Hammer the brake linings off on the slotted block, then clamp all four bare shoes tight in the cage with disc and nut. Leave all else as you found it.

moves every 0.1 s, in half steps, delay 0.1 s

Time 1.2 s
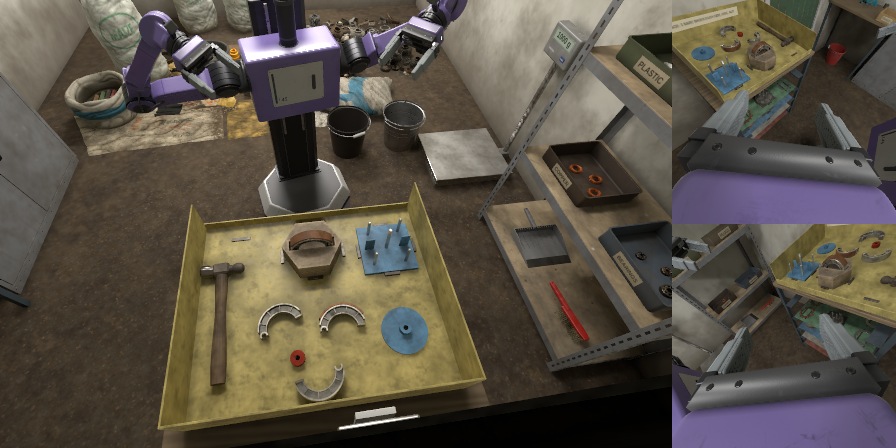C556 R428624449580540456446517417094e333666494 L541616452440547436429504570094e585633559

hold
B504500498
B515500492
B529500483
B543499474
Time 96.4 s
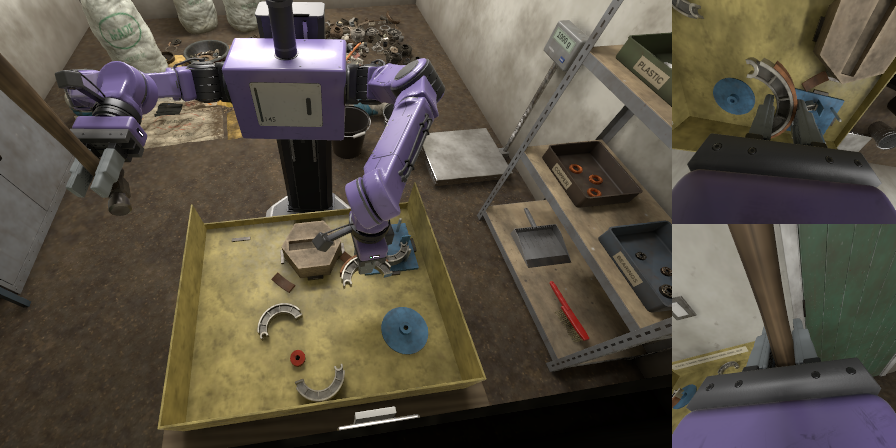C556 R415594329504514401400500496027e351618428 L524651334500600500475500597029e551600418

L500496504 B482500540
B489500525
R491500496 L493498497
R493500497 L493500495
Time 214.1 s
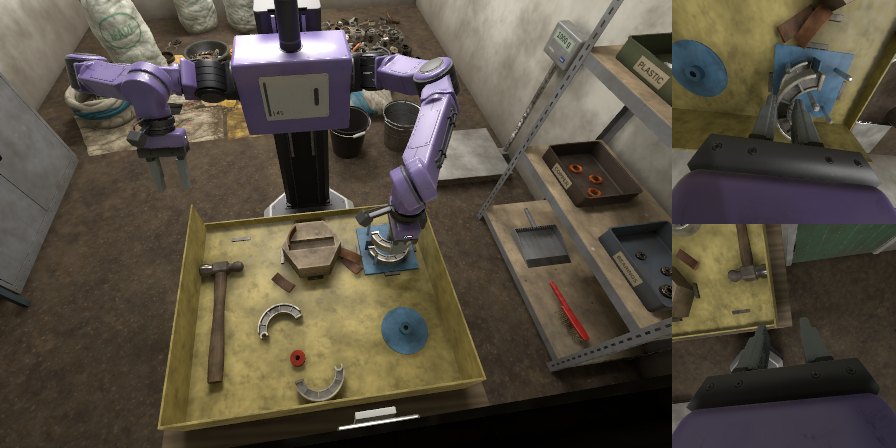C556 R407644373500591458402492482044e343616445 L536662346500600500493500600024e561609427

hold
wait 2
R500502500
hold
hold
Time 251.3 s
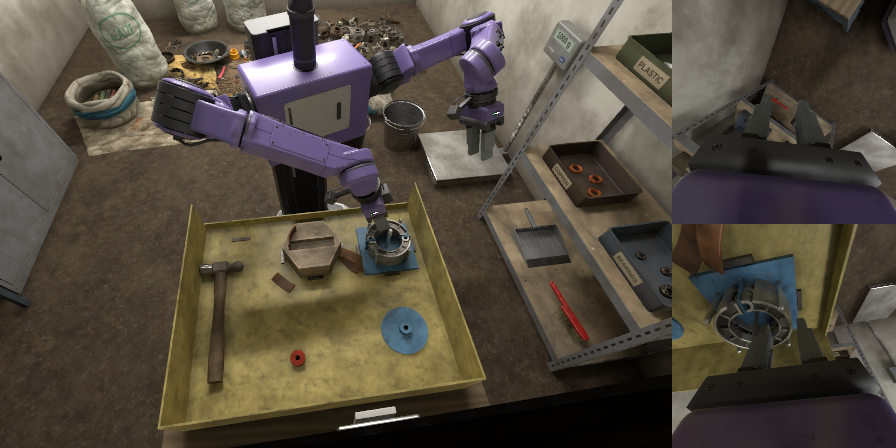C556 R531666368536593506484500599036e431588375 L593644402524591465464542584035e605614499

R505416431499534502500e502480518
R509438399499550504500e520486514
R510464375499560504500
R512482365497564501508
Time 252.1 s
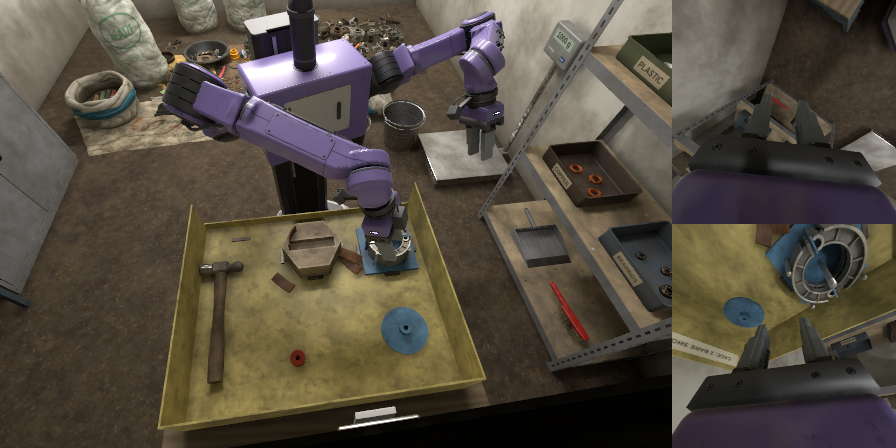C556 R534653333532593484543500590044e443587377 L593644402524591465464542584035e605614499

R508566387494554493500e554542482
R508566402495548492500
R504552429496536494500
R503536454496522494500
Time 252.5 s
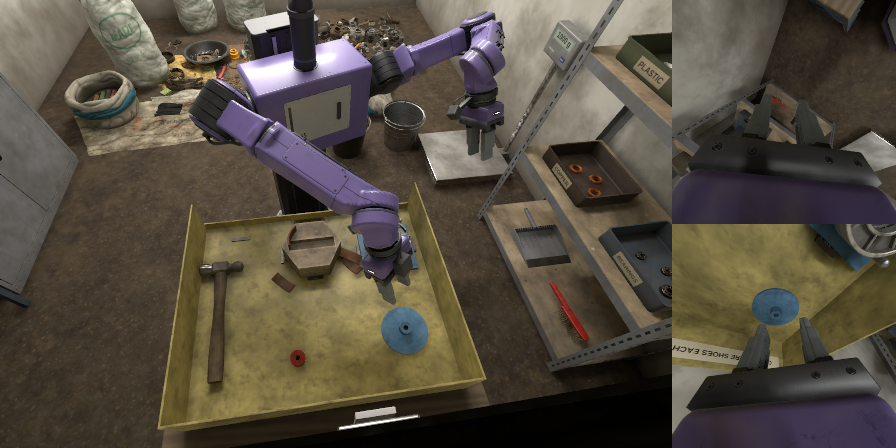C556 R535663314529592472569500572044e452594374 L593644402524591465464542584035e605614499

R501518477
hold
hold
hold
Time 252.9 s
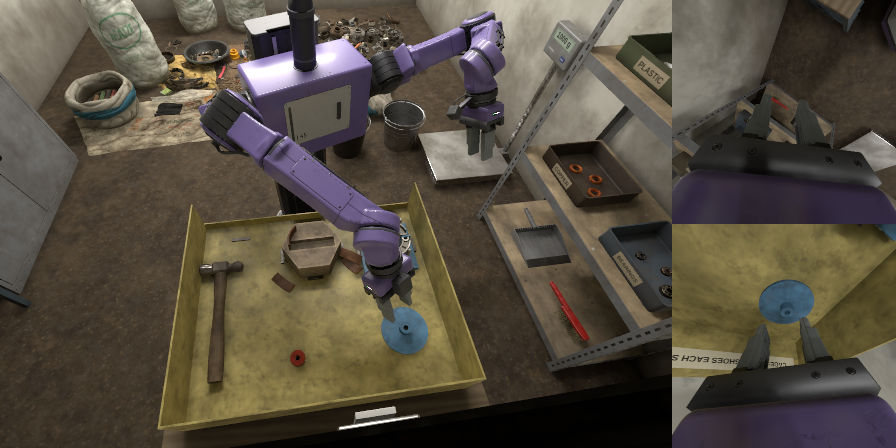C556 R535666309529591469574500568044e453596374 L593644402524591465464542584035e605614499

hold
R508516495
R517532489500502500500
R525552484
R530562479
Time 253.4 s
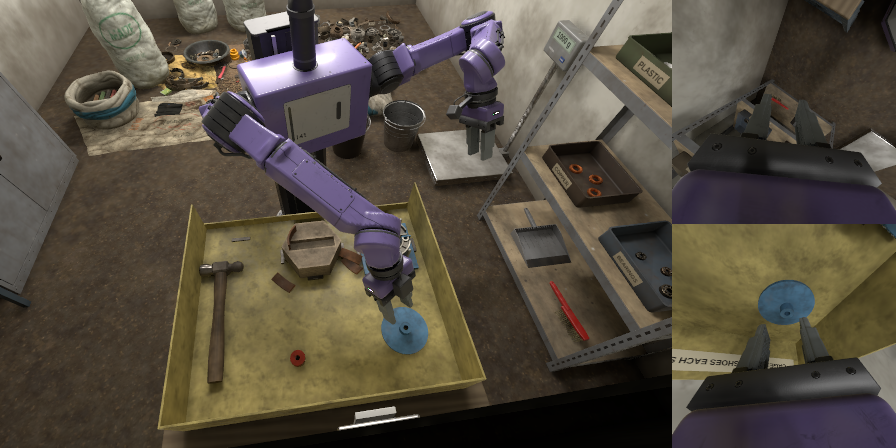C556 R537670308528591469574500567044e456599373 L593644402524591465464542584035e605614499

R527564480
R522558481
R515546484
R509534488
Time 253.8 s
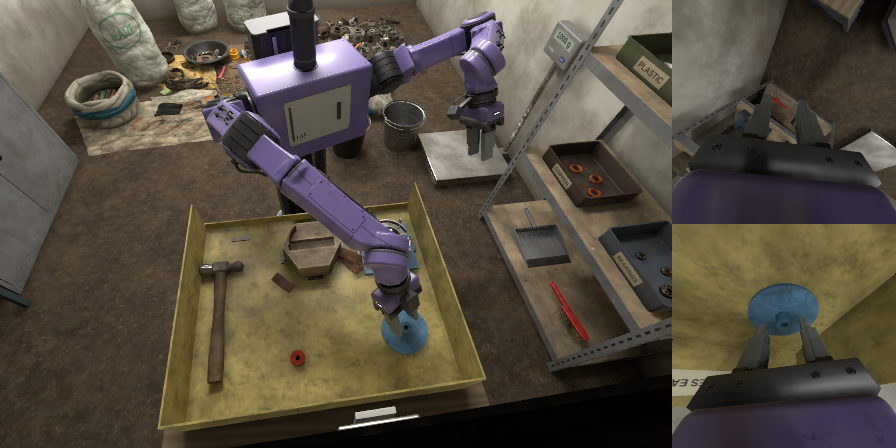C556 R541680305528591469574500567044e462608371 L593644402524591465464542584035e605614499

R505518493
hold
hold
R500500500500500500460
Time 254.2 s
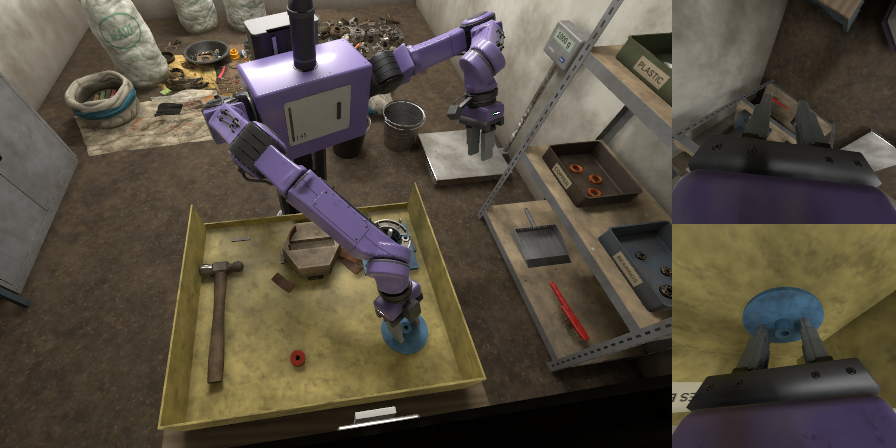C556 R542684304528591469574500567044e463610370 L593644402524591465464542584035e605614499

R500500500500500500460
R500500500500500500462
hold
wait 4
R497480503
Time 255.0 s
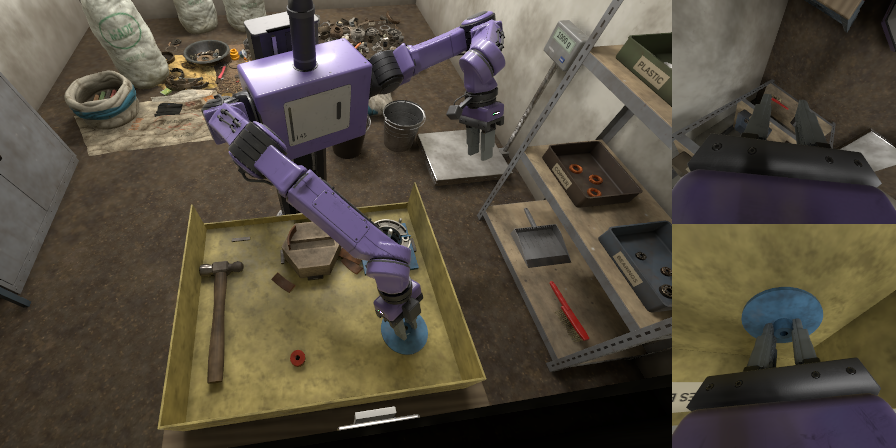C556 R542684304528591469574500567026e463611370 L593644402524591465464542584035e605614499

R495456507
R491424512
R489406522500498500500
R488394536500494500500e465438519
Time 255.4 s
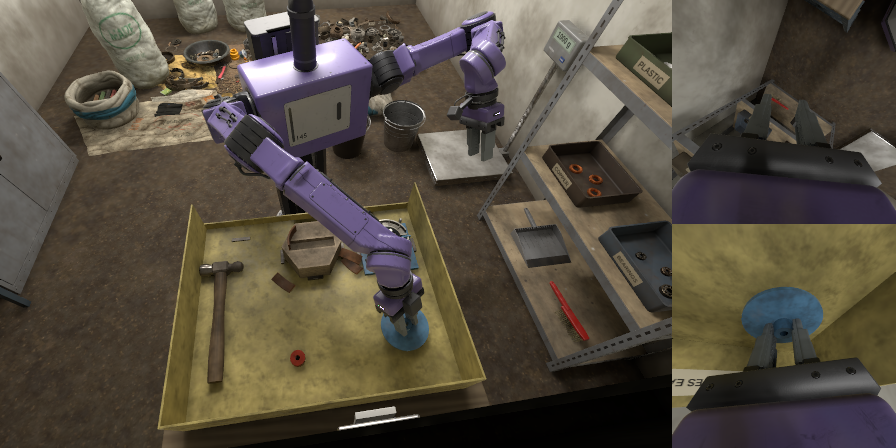C556 R541674305528591469574500567026e461604372 L593644402524591465464541584035e605614499

R488394553500490500500e459432523
R489400573500486500500e454428529
R491408589500482500500e454428536
R491418601500480500500e451430539
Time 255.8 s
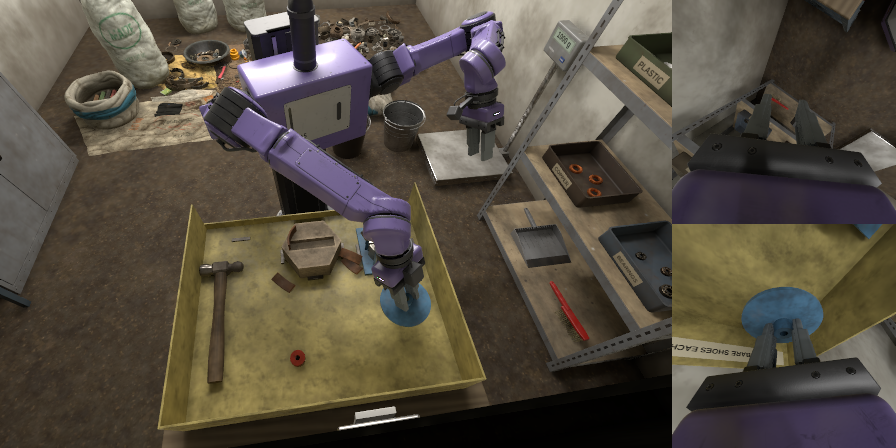C556 R539657316530591471569500572026e453592377 L593644402524591465464541584035e605614499

R491426610500478500500e450436541
R488444618500476500500e450442541
R488462624502476501500e451450539
R487486626502474501500
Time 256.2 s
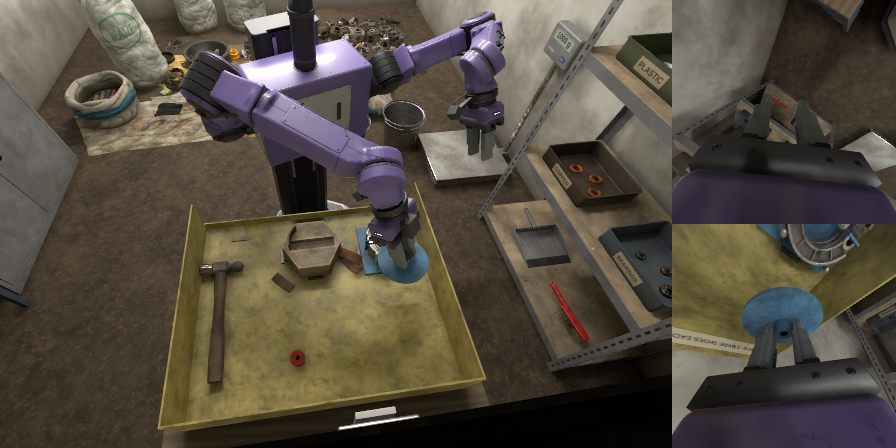C556 R538647336534591475558500581026e444582384 L593644402524591465464541584035e605614499

R488506624500474500500
R490532608500478500500
R493548583500484500500
R496556550500490500500
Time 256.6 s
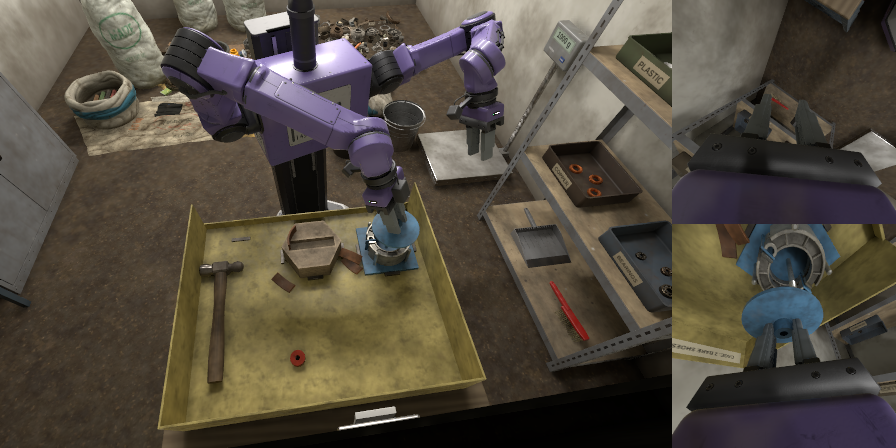C556 R536651355537591480547500588026e439577389 L593644402524591465464542584035e605614499

R497552525
R497534507
R499516504
hold
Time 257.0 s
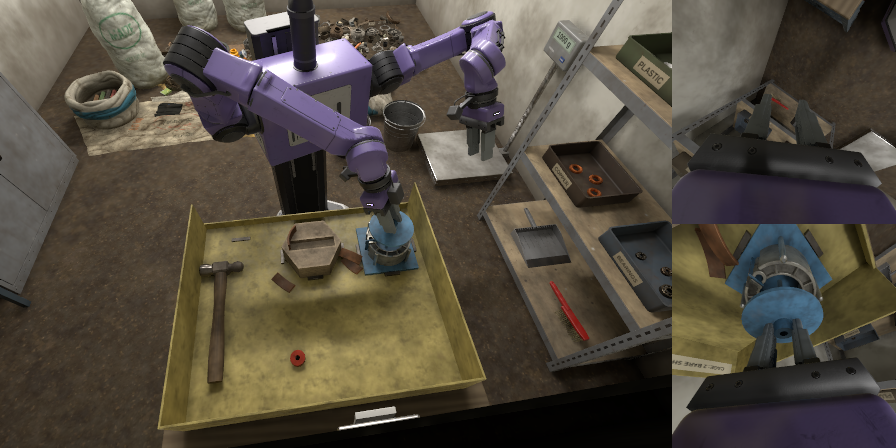C556 R536658358537591481545500589026e440577389 L593644402524591465464541584035e605614499

hold
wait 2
R498502499
R498506499
R497510501
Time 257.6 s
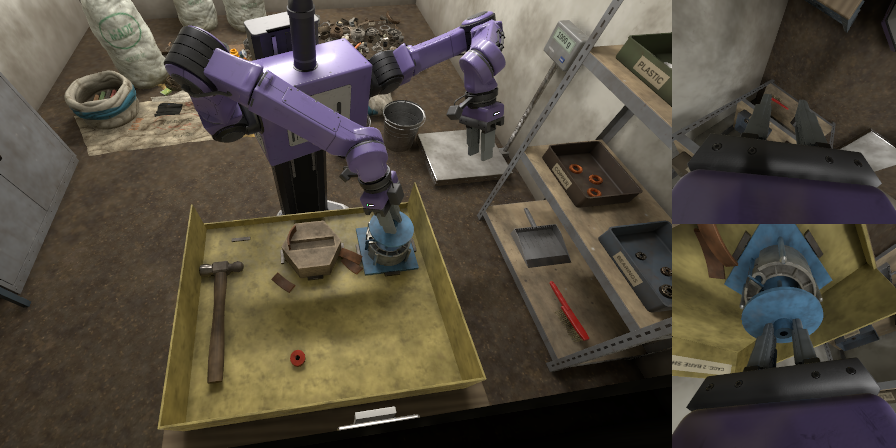C556 R536659358537591481545500589026e441577389 L593644402524591465464542584035e605614499

R499512502
R499512502
R499512502
R499510502
